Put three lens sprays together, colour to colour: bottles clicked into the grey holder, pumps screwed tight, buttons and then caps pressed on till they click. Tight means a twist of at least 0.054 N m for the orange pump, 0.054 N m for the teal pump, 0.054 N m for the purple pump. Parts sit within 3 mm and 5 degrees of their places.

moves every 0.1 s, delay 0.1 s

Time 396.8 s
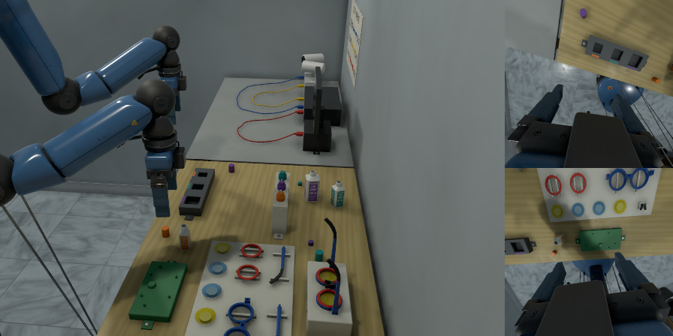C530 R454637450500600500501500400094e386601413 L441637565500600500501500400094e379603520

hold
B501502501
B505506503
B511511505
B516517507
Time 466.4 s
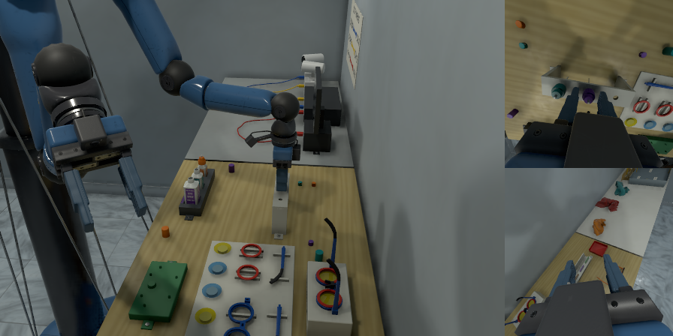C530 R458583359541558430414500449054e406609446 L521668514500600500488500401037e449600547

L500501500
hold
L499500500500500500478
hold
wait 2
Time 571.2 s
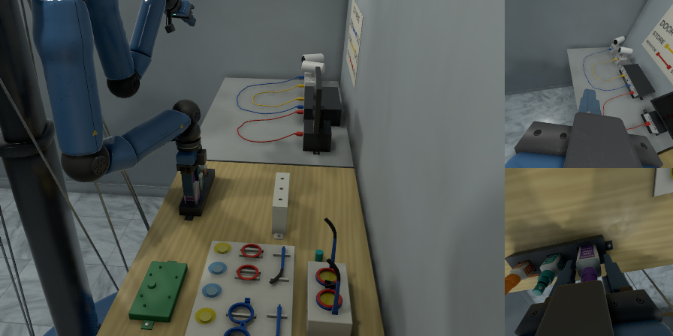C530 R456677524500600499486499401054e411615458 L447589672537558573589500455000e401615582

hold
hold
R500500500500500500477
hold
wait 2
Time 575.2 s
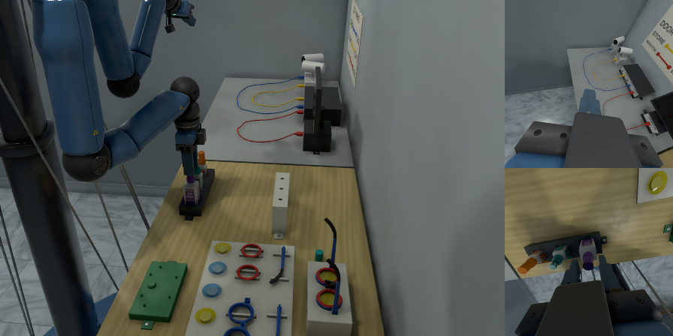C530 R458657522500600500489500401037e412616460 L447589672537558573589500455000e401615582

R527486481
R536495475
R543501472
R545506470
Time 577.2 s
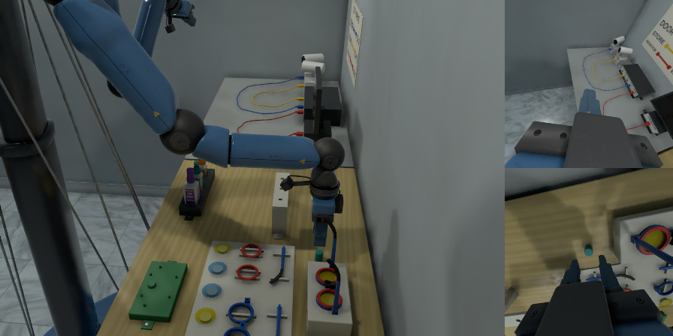C530 R541677466499600500489500401037e462602465 L447589672537558573589500455000e401615582

R502508500
R500504500
hold
hold
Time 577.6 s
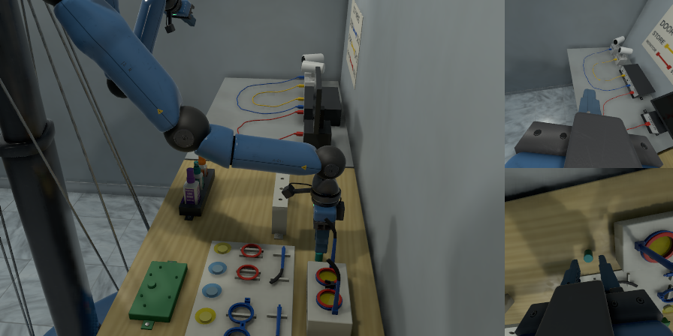C530 R542681465500600500489500401037e465601465 L447589672537558573589500455000e401615582

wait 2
R499506501
R499512501
R499515501
R500514500
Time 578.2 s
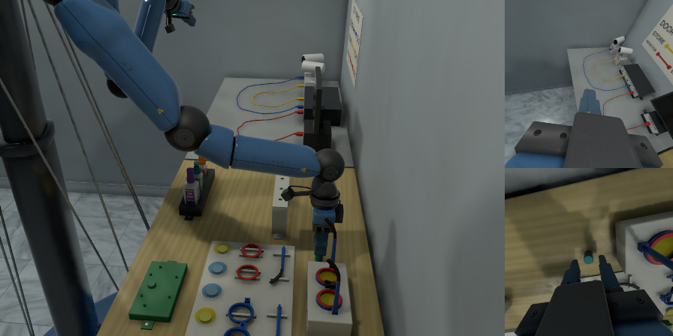C530 R541684466500600500489500401037e466600465 L447589672537558573589500455000e401615582

R500512500
R500509500
R500504500
hold
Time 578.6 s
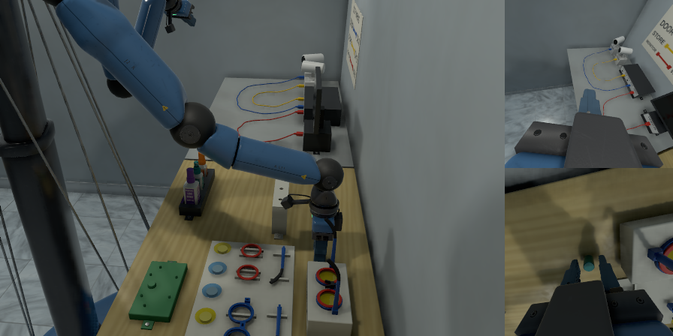C530 R542689466500600500489500401037e469598465 L447589672537558573589500455000e401615582

R499500500
R499500500500500500474
hold
R500500500
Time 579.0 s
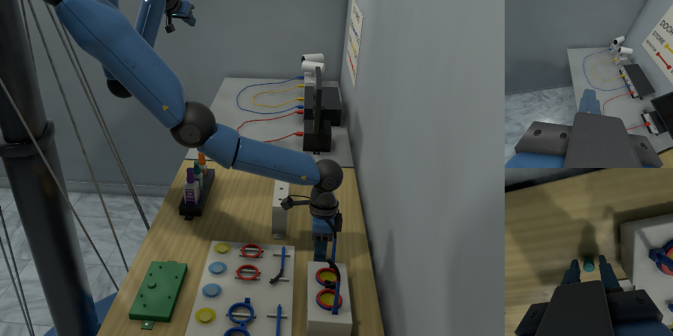C530 R541689466500600500489500401037e468598465 L447589672537558573589500455000e401615582

hold
hold
hold
hold
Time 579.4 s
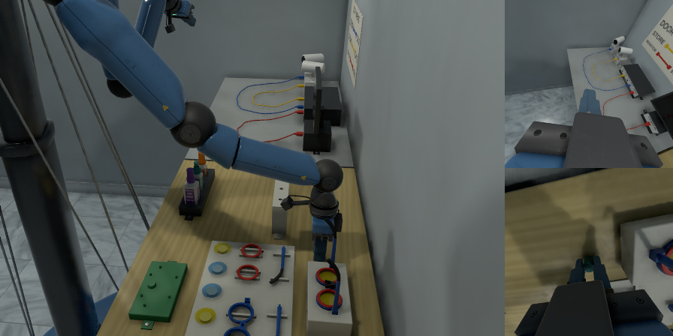C530 R541689466500600500489500401019e468598465 L447589672537558573589500455000e401615582

hold
R500490500
R500478500
R499468500
R497464501
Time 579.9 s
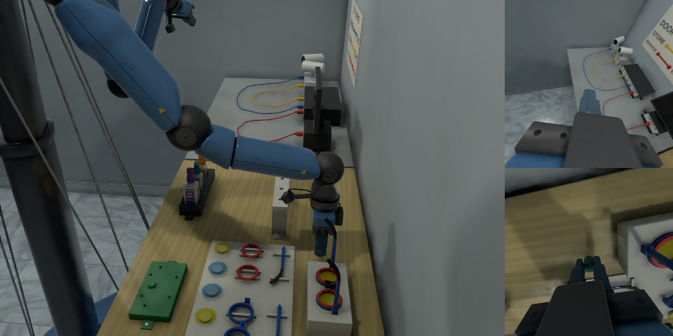C530 R541681466500600500489500401019e464601465 L447589672537558573589500455000e401615582

R493465506
R487470513
R478476521
R470481527
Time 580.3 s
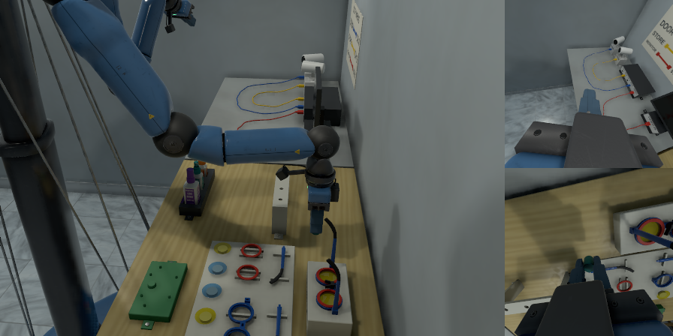C530 R536667471500600500489500401019e456606466 L447589672537558573589500455000e401615582

R464486532
R461490535
R460493536
R460495536
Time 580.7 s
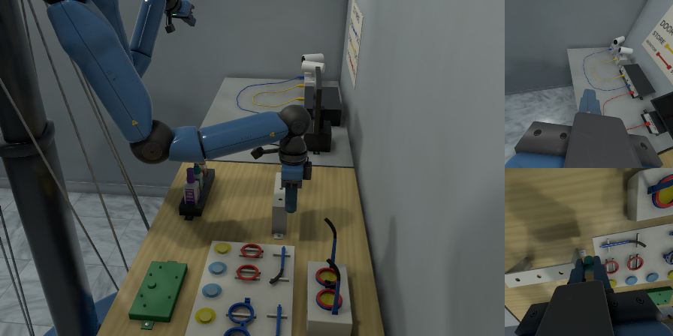C530 R519662486500600499489499401019e442611470 L447589672537558573589500455000e401615582

R460497536
R460497537
R460496537
R460496536
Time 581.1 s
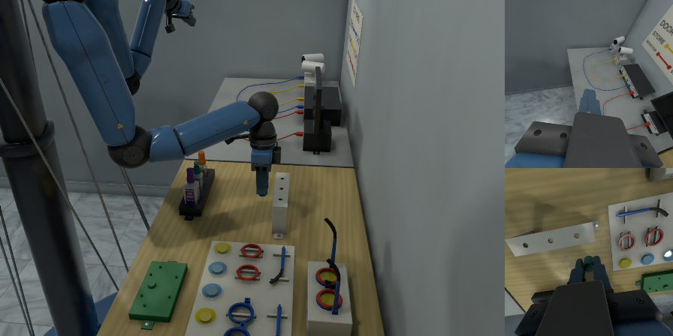C530 R502660502500600499489499401019e430614470 L447589672537558573589500455000e401615582

R460497536
R460497537
R460496537
R460496536
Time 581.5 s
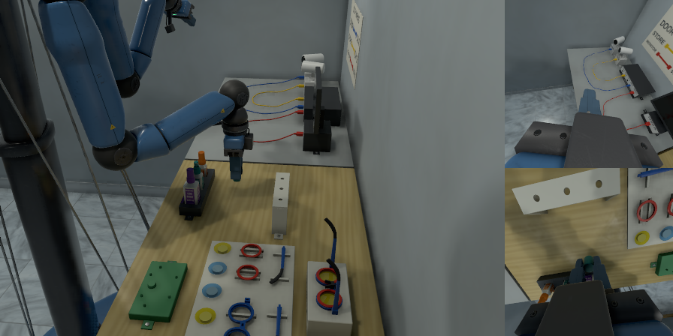C530 R487659516500600499489499401019e424615470 L447589672537558573589500455000e401615582

R460496536
R460496537
R463497535
R467497531
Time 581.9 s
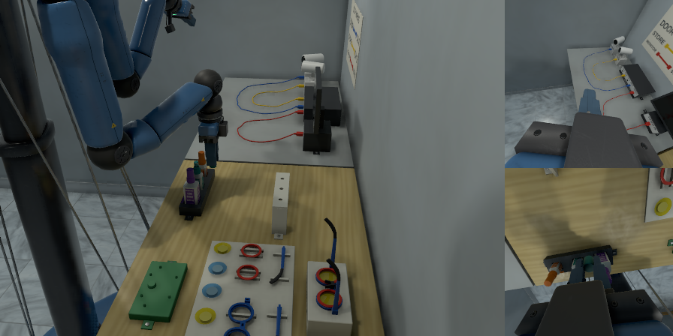C530 R468657533501600499489499401019e421615472 L447589672537558573589500455000e401615582

R474498524
R481498518
R488499511
R493499506
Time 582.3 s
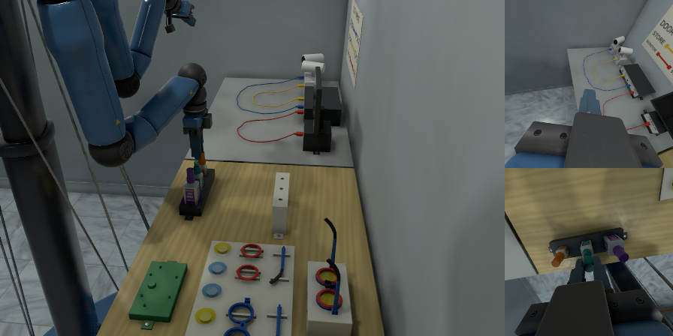C530 R459656542500600499489499401019e421615474 L447589672537558573589500455000e401615582

hold
hold
R500500500
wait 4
R500510500
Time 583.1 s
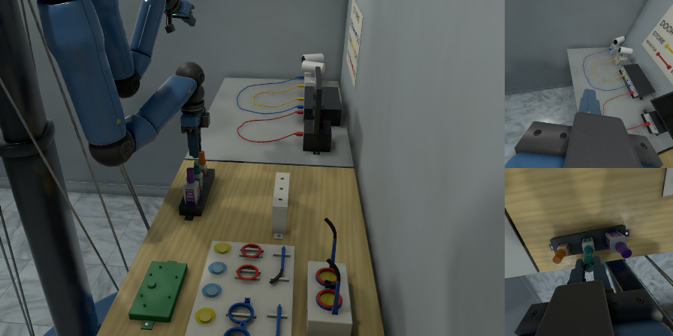C530 R458656542500600500489500401019e421615474 L447589672537558573589500455000e401615582

R500519500
R499519500
R500515500
R500513500
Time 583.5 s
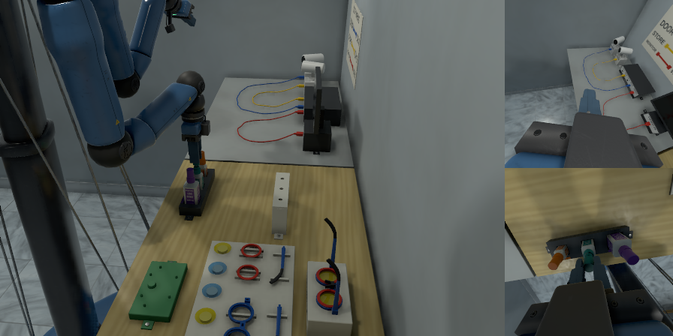C530 R458664542500600499489499401019e420615473 L447589672537558573589500455000e401615582

R500510500
R500505500
R500503500
hold
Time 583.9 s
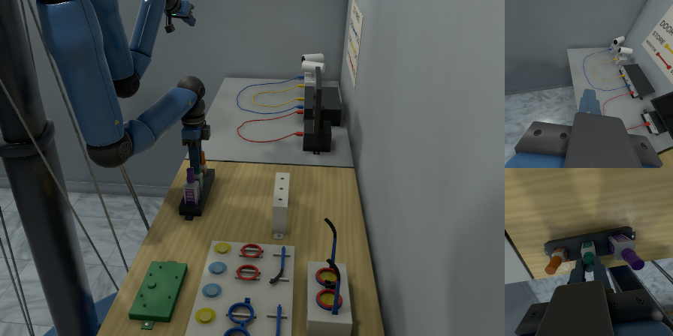C530 R458666542500600500489500401019e420615473 L447589672537558573589500455000e401615582

hold
R500503500500500500510
R500503500500500500508
hold
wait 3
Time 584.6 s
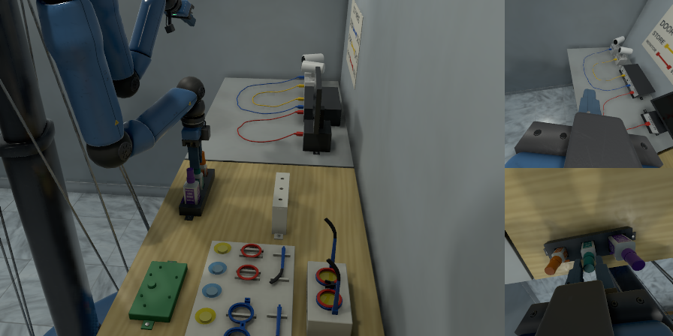C530 R458667542500600500489500401027e420615473 L447589672537558573589500455000e401615582

R500496500
R500490500
R500487500
R500488500
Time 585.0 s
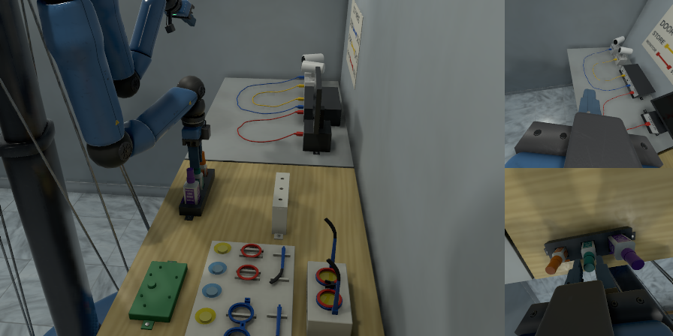C530 R458665542500600500489500401027e420615473 L447589672537558573589500455000e401615582

R500491500
hold
hold
R500500500500500500473
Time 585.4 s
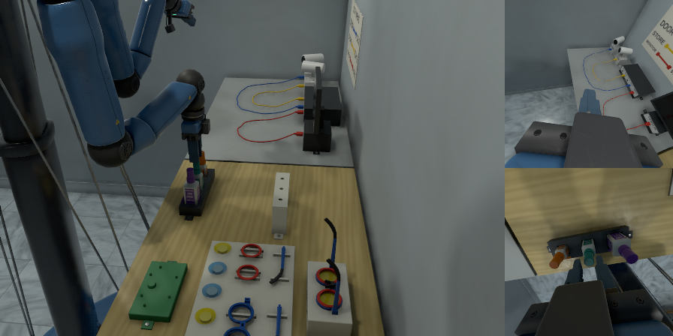C530 R458661542500600500489500401027e420615473 L447589672537558573589500455000e401615582

hold
hold
hold
hold
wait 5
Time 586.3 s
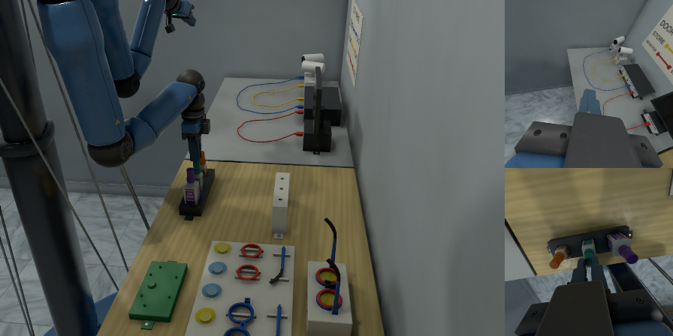C530 R458661542500600500489500401006e420615474 L447589672537558573589500455000e401615582

hold
hold
R500501499
R500505499
R499510500
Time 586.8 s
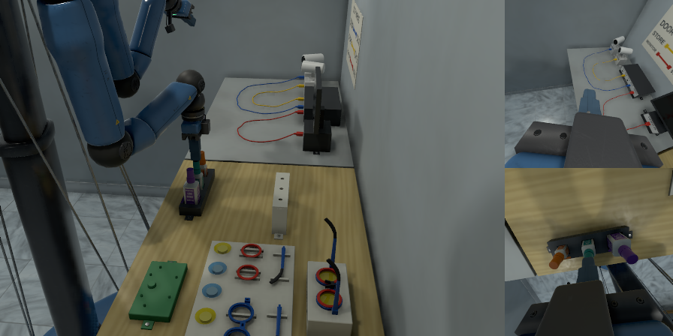C530 R458662542500600500489500401000e420615473 L447589672537558573589500455000e401615582

R499512500
R500515500
R500515500
hold
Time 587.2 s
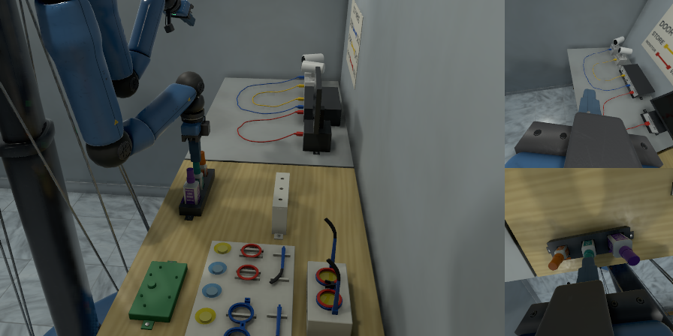C530 R458662542501600500489500401000e420615473 L446588671537558573589500455000e401614582

hold
hold
R500507500
R500498500499500501540
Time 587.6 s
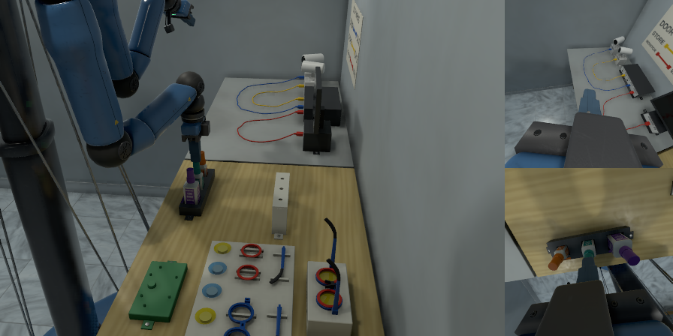C530 R458662542500600500489500401000e420615473 L447589672537558573589500455000e401615582

R500485500500500500540
R500473500501500500540
R499473499500500500540
R499480499500500500540
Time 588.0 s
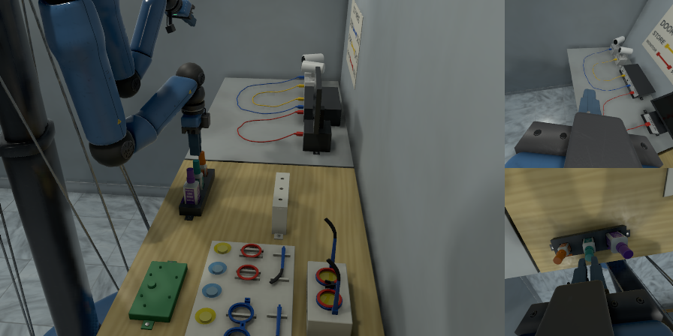C530 R458654543500600500489500401025e421615475 L447589672537558573589500455000e401615582

R499488500500500500540
R500493500500500500531
hold
hold
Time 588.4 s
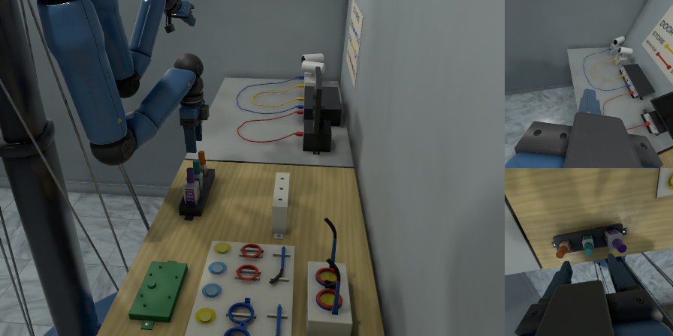C530 R458650542500600500489500401070e421615475 L447589672537558573589500455000e401615582

hold
hold
hold
hold
hold
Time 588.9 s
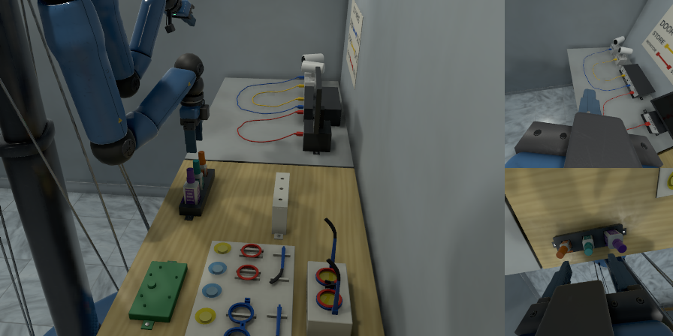C530 R458650542500600500489500401070e421615475 L447589672537558573589500455000e401615582

hold
hold
hold
hold
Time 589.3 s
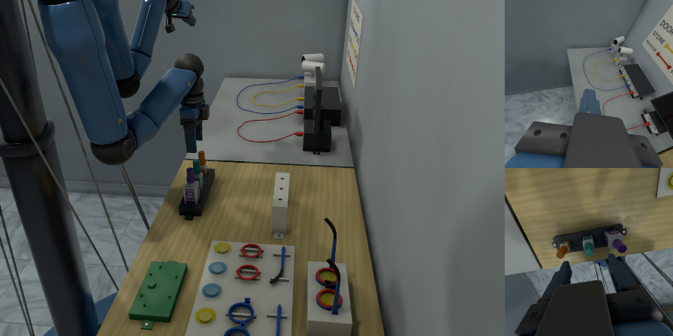C530 R458650542500600500489500401070e421615475 L447589672537558573589500455000e401615582

hold
hold
hold
hold
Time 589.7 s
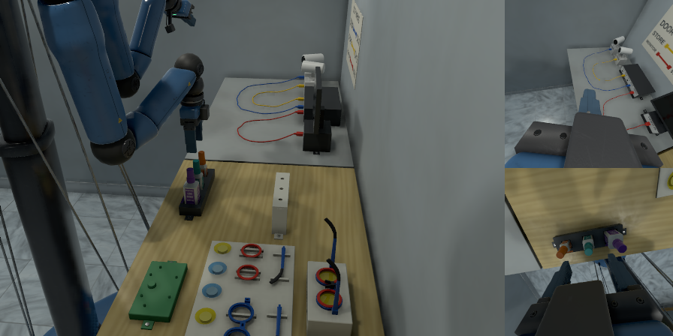C530 R458650542500600500489500401070e421615475 L447589672537558573589500455000e401615582

done
